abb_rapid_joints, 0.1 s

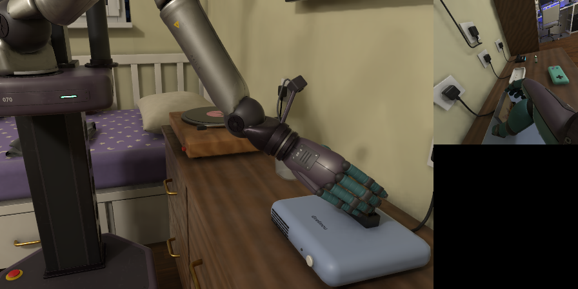R joints -53 68 0 78 9 -30 62, 488 593 123, 0 82 -57, 100 0 0, 80, tips 15 0 125, 21 95 126, 4 95 125, -12 95 122, -27 94 107. Torso joints 594. Camera 936 201 387, -91 26 -33, 28 96 0
MoveAbsJ [-52.7,67.9,0.0,78.5,8.8,-29.8,62.2], vmax, fine, tool0;
g_MoveTo 80.1;
Set_thumb [15.0,-0.3,124.7];
Set_index [21.0,94.9,125.5];
Set_middle [4.1,94.8,125.1];
Set_ring [-12.4,94.8,121.7];
Set_little [-27.1,94.0,107.2];
Set_torso [594.4];

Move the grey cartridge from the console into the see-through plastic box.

MoveAbsJ [-52.9,68.2,-0.1,78.1,9.1,-29.7,62.1], vmax, fine, tool0;
g_MoveTo 80.5;
Set_thumb [15.1,-0.7,124.7];
Set_index [21.0,94.8,125.7];
Set_middle [4.1,94.5,124.5];
Set_ring [-12.4,94.6,121.7];
Set_little [-27.3,95.6,107.0];
